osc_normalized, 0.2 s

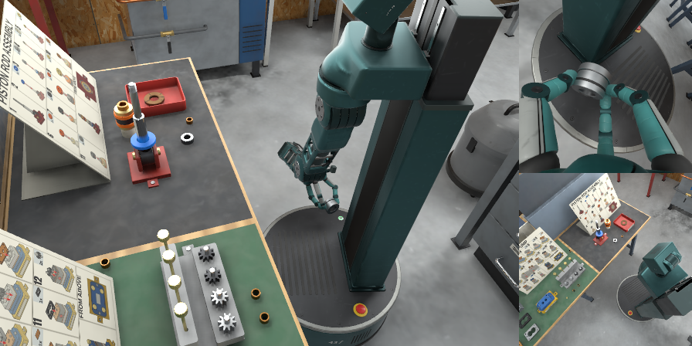R 4 -184 344, -30 73 -62, 92 38 0, 31, tips 0 -56 154, 7 4 152, -7 4 152. Camera 340 833 1609, -6 -68 -73, -100 4 4

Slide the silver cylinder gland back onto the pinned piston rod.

[0.000, -0.001, 0.137, 0.000, 0.000, 0.000, 0.77, 0.000, 0.000, 0.000, 0.000, 0.000, 0.000, 0.000, 0.000, 0.000]
